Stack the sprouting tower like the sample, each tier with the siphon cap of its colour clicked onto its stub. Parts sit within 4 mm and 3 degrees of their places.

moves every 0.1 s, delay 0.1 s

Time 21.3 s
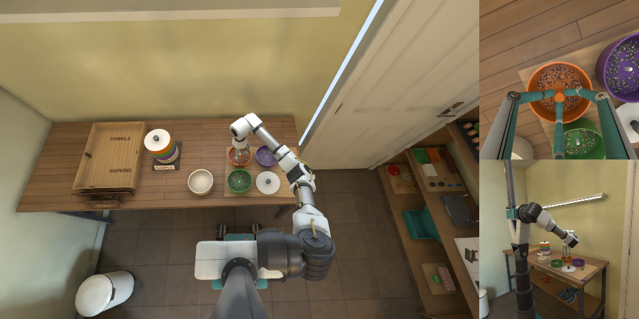C566 R502778382499600500566501425017t500485698i514508698m488507698e569711322

R499506499
R499506499
R499506499
R499506499
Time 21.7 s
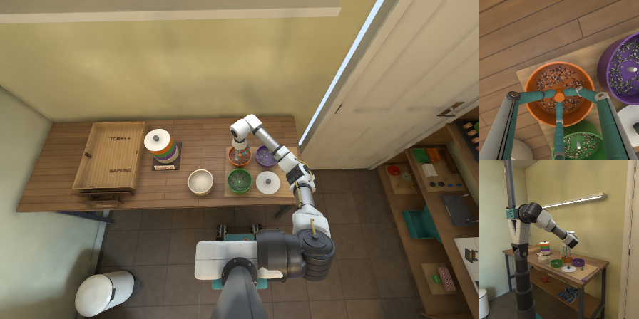C566 R502781382500600500566501425017t500485698i514508698m488507698e569712321

R499506499
R499505499
R499505499e497504497
R499506498i478487490m521489491
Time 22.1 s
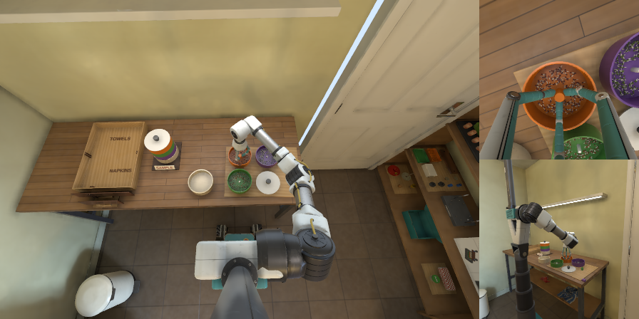C566 R502783382499600500566501425017t500485698i514508698m488507698e569713321

R499508498t500514495i477486489m522489490
R500510498m522489491
R500512499i477487490m521489491
R500514499
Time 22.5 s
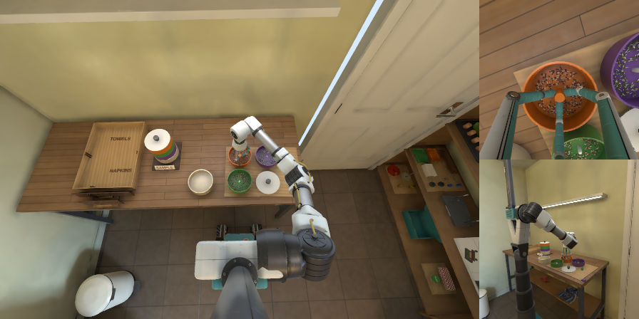C566 R502784383499600501566501425017t500486698i514508698m489507698e568714321

R500516499t500515495i478487492m520487492
R499500501500500500500
R500499499
hold
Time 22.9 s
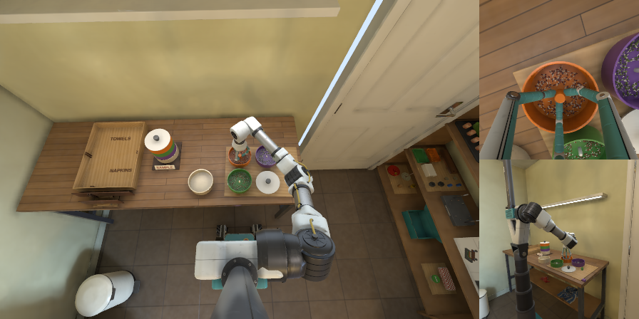C566 R502785384499600501566501425016t500487697i514508698m488507697e567714322

hold
R499500498500500499500
hold
hold
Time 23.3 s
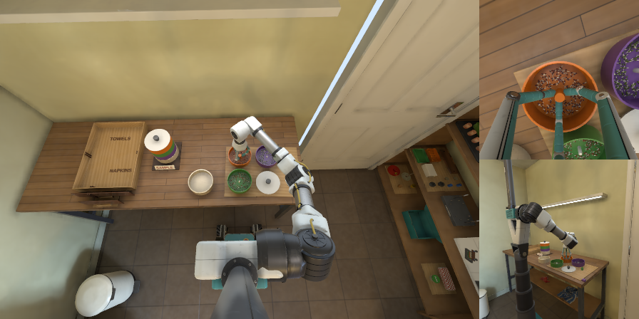C566 R502784382499600501566501425017t500486698i514508698m488506698e568714321

R500498497
R500495497
R500493497
R499492499t500516495m521489491
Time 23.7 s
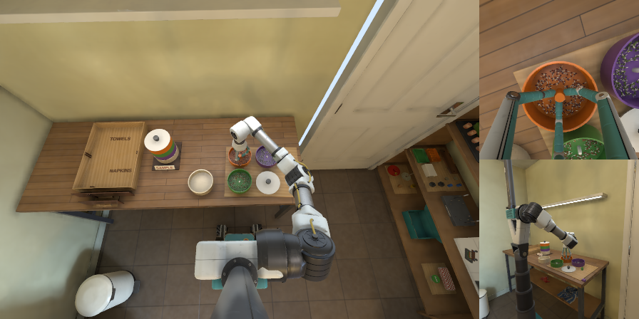C566 R502784382500600501566501425017t500486698i514508698m488506698e568714320

R499493499
hold
hold
hold
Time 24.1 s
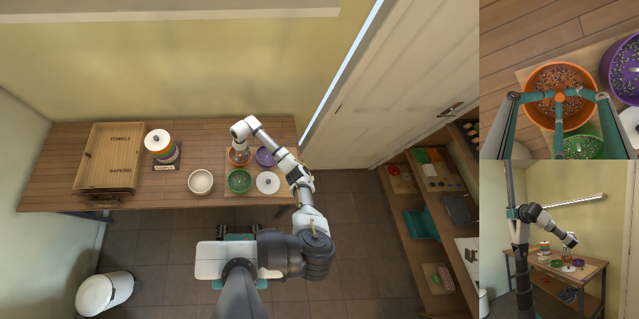C566 R502782382500600501566501425017t500486698i514508699m488507698e569713321

R499500499
R499503499
R499505499
R499505499
R499503499
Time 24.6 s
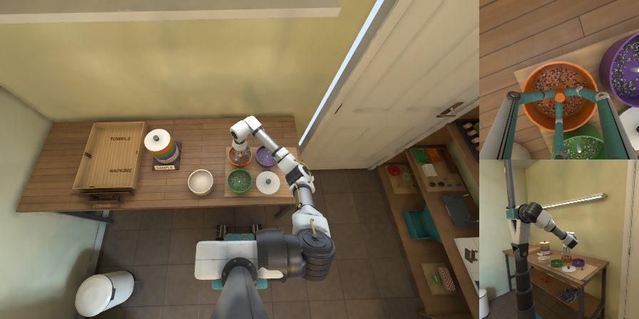C566 R502783382500600501566501425017t500486698i514508699m488507698e569713320

hold
hold
R499499499t500508498i489493496m511494496
R499497499t500501500i500500501m500500501
R499496499t500499500i501500500m499500500
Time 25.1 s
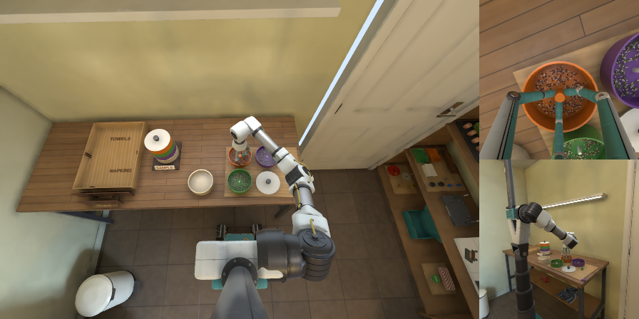C566 R502784382500600501566501425017t500486698i514508699m488507698e568714321

R499494499t500499500i501501500m499501500
R499490499t500498499i501501499m499501499
R500485498500501500500t500498499i502501499m498501499
R505476497500502500500t500492500i506503500m492505500
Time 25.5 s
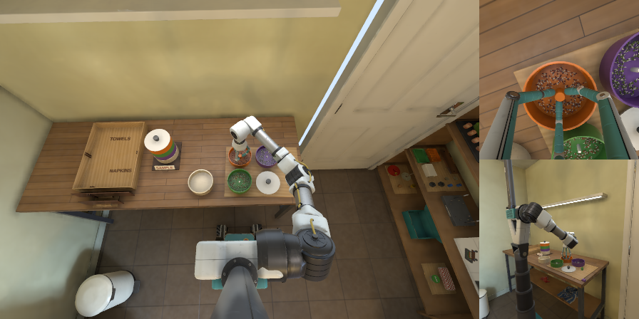C566 R502783382500600501566501425022t500483698i517510699m486508699e569713321

R512469495500504500500t500492502
R530472490500509500500i504502501
R546481485499514500500m498501501e545495489
R559492481499517500500t500499500e554497481
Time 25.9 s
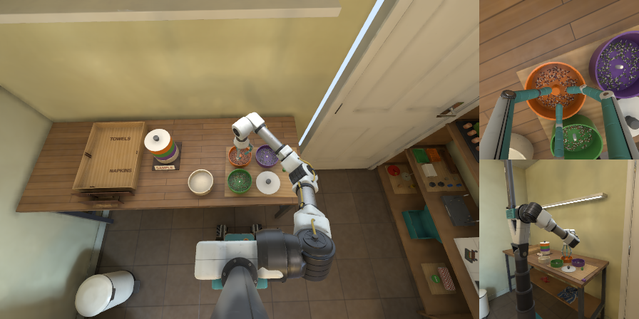C566 R507774380500600501562501422038t500475699i522513699m478513699e574711321

R563497480499518500500
R564500479499518499500
R563501478499519499500
R563501479499519499500
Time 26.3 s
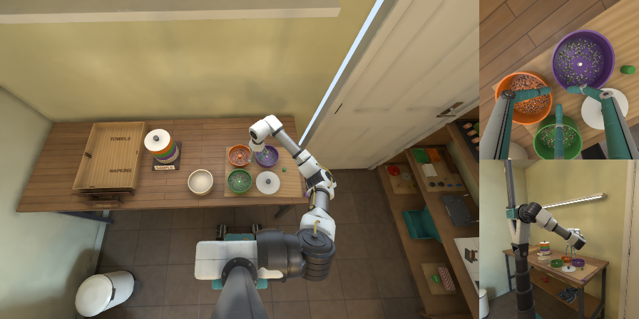C566 R525772375499600501547501412039t500474699i523513700m478513700e593711313

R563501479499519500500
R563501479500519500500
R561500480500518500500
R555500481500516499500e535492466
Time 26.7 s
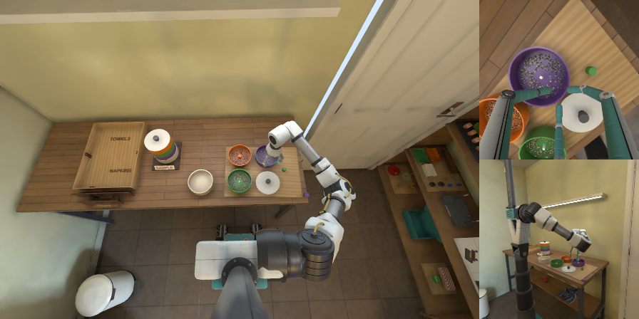C566 R550773367500600500523500403039t500474699i523513700m478513700e609709301

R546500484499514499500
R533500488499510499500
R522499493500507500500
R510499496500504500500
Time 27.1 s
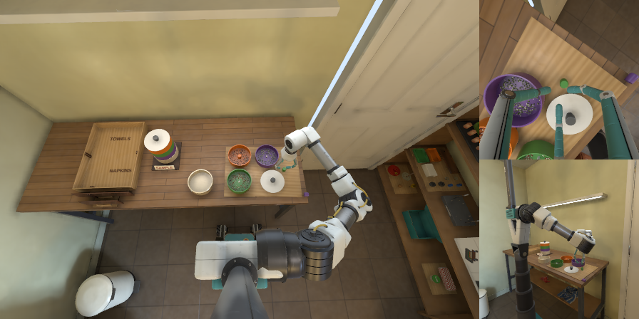C566 R567774362500600500505500400039t500474699i523513700m478513700e619706291

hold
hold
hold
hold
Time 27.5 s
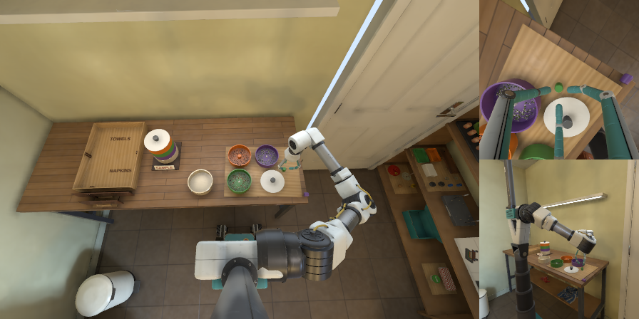C566 R570774361500600500501500400039t500474699i523513700m478513700e621706289

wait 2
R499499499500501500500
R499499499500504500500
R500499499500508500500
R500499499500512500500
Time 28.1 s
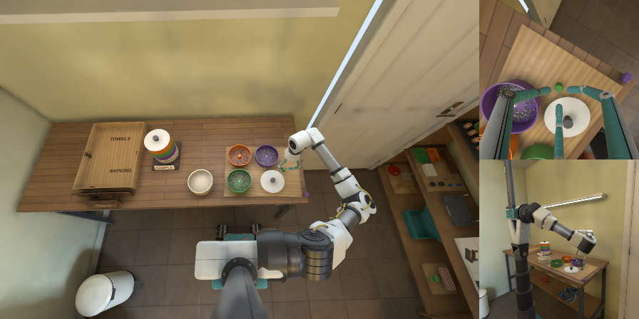C566 R570774361500600500499500400039t500474699i523513700m478513700e621706289

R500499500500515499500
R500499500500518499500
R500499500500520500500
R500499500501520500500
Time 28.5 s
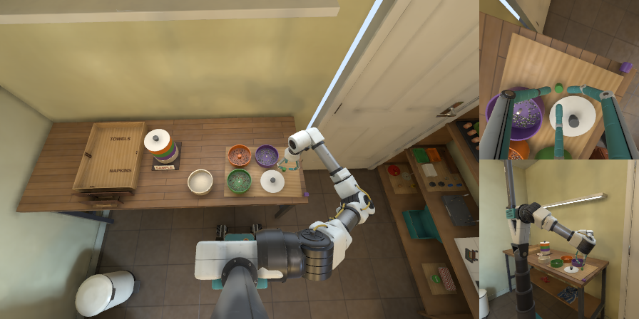C566 R570774361500600499480499402039t500474699i523513700m478513700e620707289

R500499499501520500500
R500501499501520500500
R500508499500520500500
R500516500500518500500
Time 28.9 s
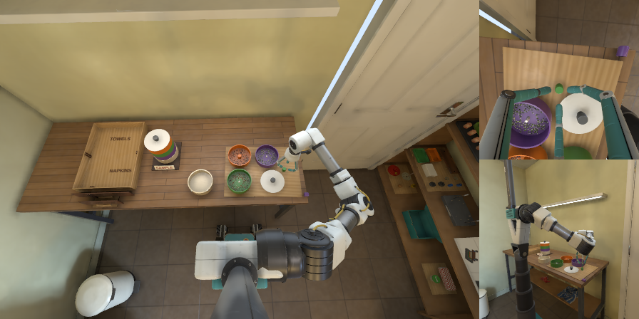C566 R571774362500600500457500410039t500474699i523513700m478513700e620708288

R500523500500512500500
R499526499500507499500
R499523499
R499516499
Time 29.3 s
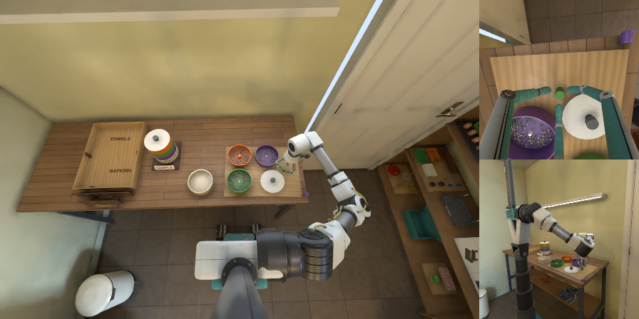C566 R571783362500600500444500417039t500474699i523513700m478513700e618711286

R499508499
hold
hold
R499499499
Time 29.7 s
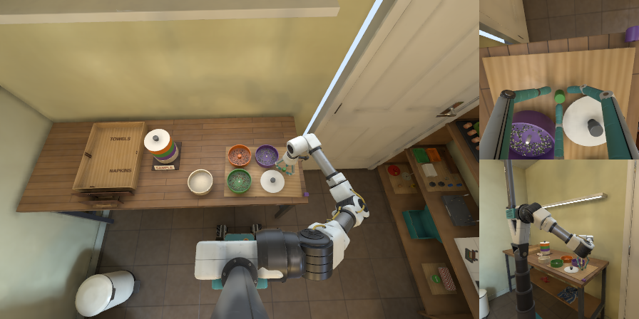C566 R571786362501600500444500417039t500474699i523513700m478513700e617712286

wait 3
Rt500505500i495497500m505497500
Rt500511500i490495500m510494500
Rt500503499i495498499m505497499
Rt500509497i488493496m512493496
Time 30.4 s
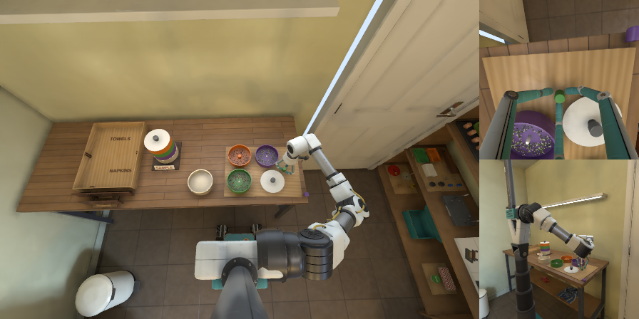C566 R571786362501600500444500417024t500482699i516509700m484509700e617712286

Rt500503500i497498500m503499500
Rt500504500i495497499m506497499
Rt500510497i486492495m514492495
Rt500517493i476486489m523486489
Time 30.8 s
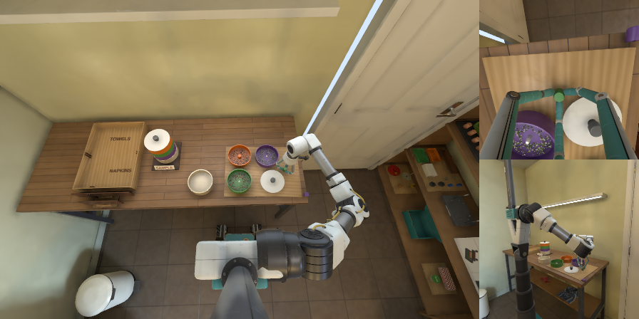C566 R571786362501600500444500417020t500483699i514508699m487508699e617712286

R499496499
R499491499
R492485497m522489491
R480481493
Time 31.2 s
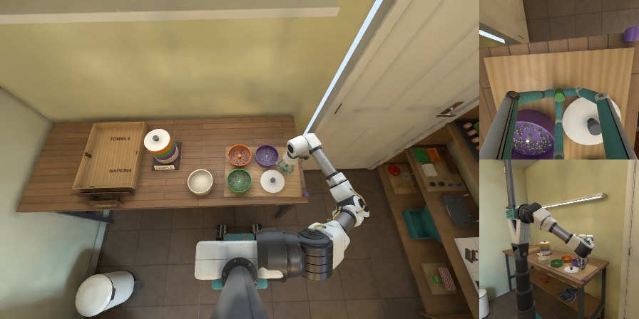C566 R571785362501600500444500417017t500485697i513508699m488506698e618712286

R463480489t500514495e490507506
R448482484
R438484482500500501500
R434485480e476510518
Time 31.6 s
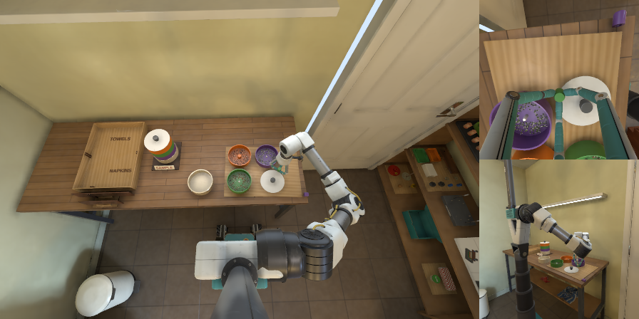C566 R558779358501600500444500417017t500485697i513508699m488507698e614714288

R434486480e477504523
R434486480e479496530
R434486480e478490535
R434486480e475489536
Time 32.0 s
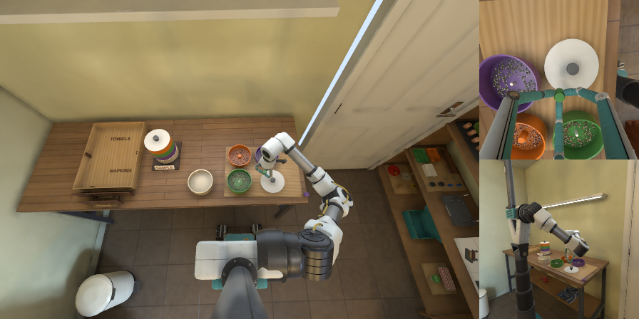C566 R535774351500600500444500417017t500485697i513508699m488507698e606716296

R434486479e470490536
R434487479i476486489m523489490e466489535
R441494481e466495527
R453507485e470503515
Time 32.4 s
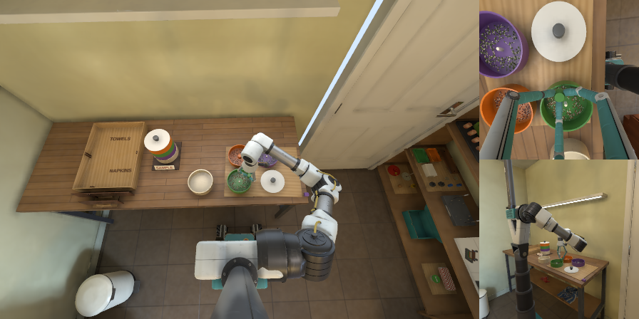C566 R513770344500600500444500417017t500485697i513508699m488507698e595713310

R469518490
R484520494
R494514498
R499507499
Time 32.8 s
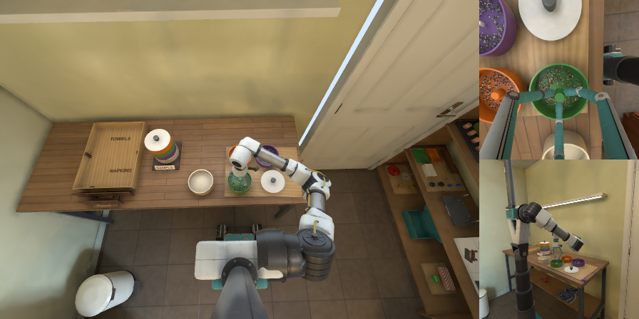C566 R503775341500600500444500417017t500485697i513508699m488507698e587715313

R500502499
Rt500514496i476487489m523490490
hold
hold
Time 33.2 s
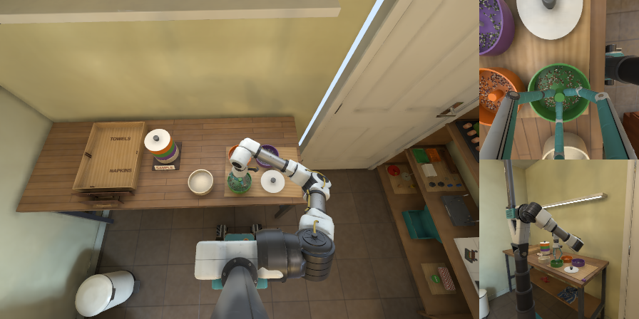C566 R503776341500600500444500417017t500485698i513508699m488507698e587715313

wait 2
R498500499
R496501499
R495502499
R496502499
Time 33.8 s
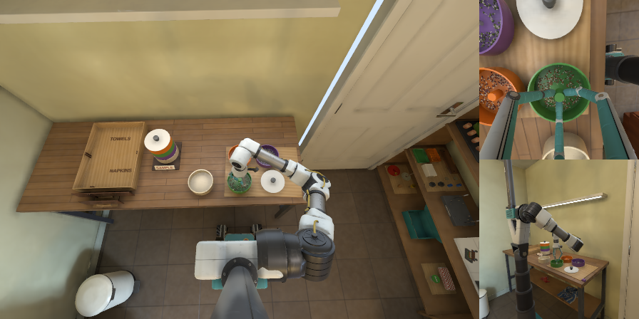C566 R503777341500600500444500417017t500485698i513508699m488507698e586715313

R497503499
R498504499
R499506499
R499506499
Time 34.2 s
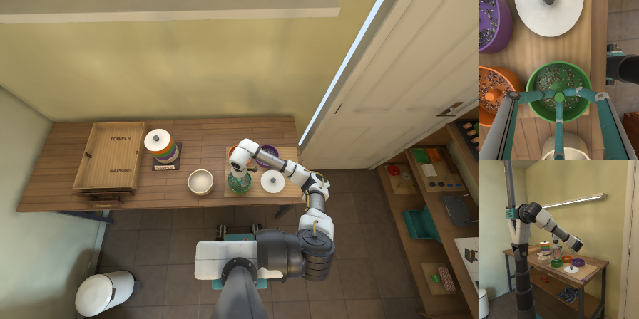C566 R502778341500600500444500417017t500485698i513508699m488507698e585716313

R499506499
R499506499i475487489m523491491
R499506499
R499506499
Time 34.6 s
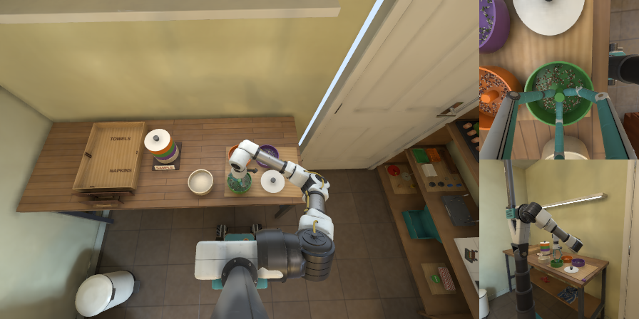C566 R502781341500600500444500417017t500485698i513508699m488507698e586717312

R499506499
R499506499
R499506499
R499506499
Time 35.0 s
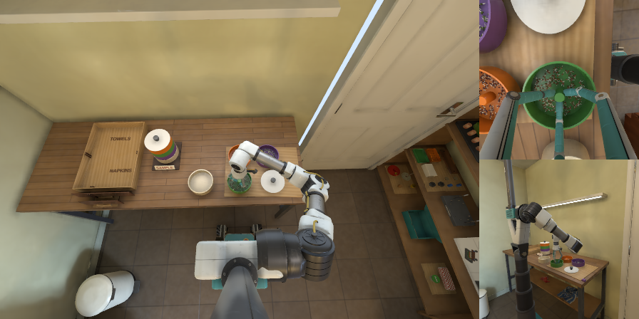C566 R502783341500600500444500417017t500485698i513508699m488508698e585717311

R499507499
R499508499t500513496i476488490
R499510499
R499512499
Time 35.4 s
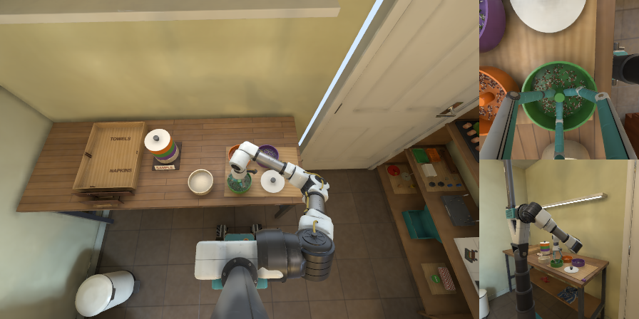C566 R502784342500600500444500417017t500485698i513508698m488507698e585718312

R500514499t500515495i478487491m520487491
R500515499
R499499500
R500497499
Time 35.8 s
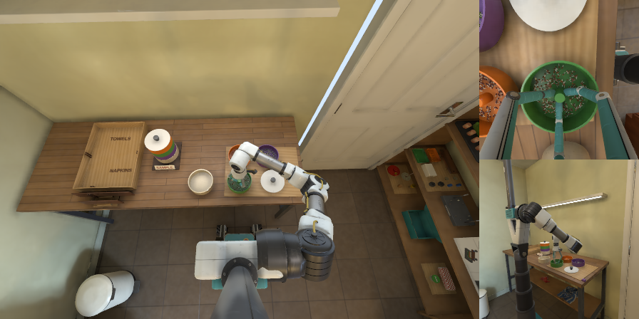C566 R501786342499600500444500417016t500486697i515508698m489506697e585718312

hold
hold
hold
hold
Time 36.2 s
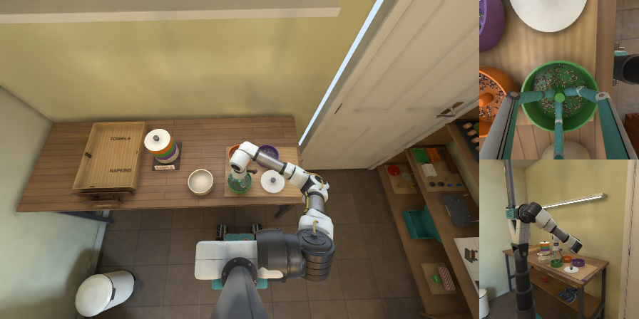C566 R502785341500600500444500417016t500486698i514509699m489505697e585718311

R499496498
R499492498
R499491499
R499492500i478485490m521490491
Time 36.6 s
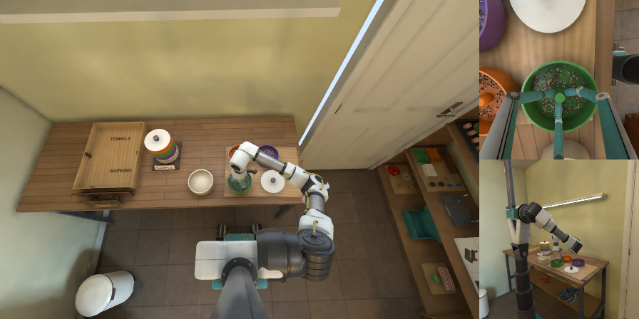C566 R502784341500600500444500417016t500486698i514509699m488505697e586718311

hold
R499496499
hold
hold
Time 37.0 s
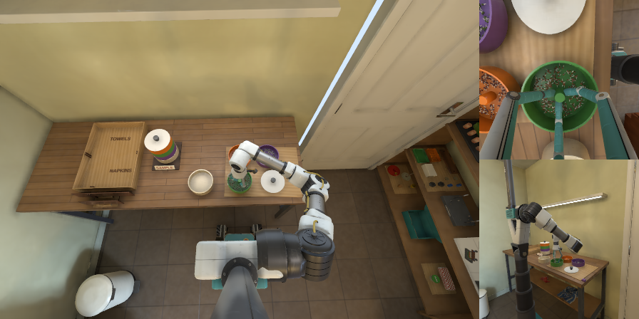C566 R502783341500600500444500417016t500486698i514508699m489505697e586717311

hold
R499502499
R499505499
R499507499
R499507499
